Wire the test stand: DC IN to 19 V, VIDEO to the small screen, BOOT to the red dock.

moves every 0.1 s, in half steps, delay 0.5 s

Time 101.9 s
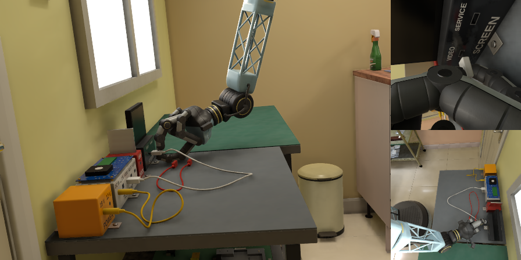C511 R469564540413532461529595512004t500502663i530447559m500529678r470446558e571436551

R494500500
R491500502
R491498502500498500500
R491498503499486502500
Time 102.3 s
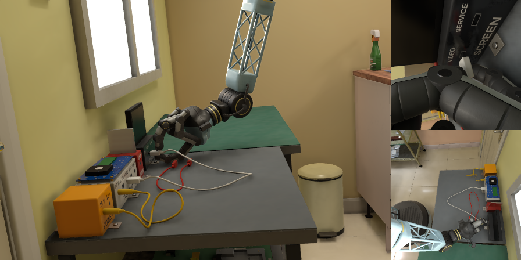C511 R468564540413532462530595512004t500502662i530447559m500529678r470446558e571436551

R489498507499474502500
R490500512500468500500
R493500510500468500500
R496500507500478500500
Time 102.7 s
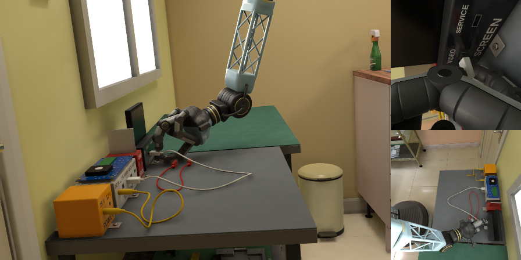C511 R467564540413532462530595512004t500503662i530447559m500530678r470446558e571436551

hold
hold
hold
R496496501507500496500
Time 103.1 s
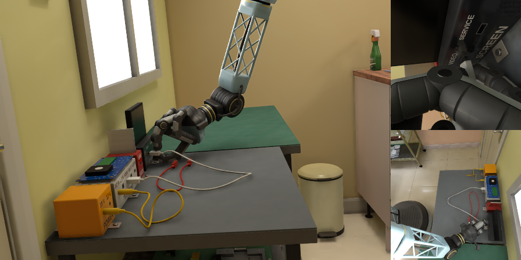C511 R466564541420532449528595516003t500504660i530447559m500531679r470446558e571441552

R494494498515500492500
R493494496518498489500
R493496496517498486500
R492496498511500491500e490476472
